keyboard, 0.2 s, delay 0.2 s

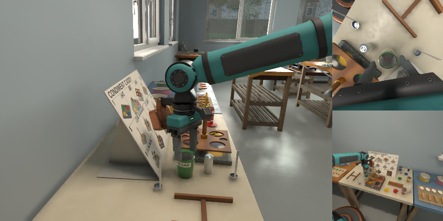R 62 328 617, 7 100 -6, -64 0 -77, 66. Camera 408, 0 31 95, 100 -1 0

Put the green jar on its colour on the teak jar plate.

> f5
